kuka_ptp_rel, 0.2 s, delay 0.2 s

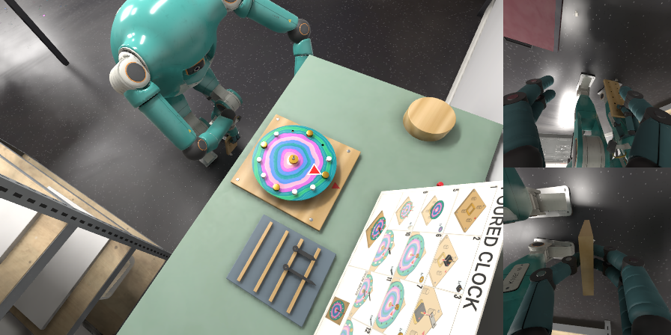R joints 81 20 -106 90 -133 61 -75, 210 5 260, -16 1 -99, 99 5 -16, 7, tips 0 -12 145, 12 12 146, -12 12 146. L joints 79 51 -81 79 -89 66 -33, 378 197 314, -46 -13 -88, 28 -96 0, 97, tips 0 58 145, 12 -56 147, -12 -57 147. Torso joints 197. Base. Camera 910 -452 1594, -34 27 -90, 76 64 -10

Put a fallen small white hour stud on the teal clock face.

R: PTP_REL {A1 1.37, A2 -0.23, A3 -0.39, A4 -0.59, A5 -0.58, A6 -0.18, A7 -1.72}
R: GRIP(0.0)
L: GRIP(98.0)
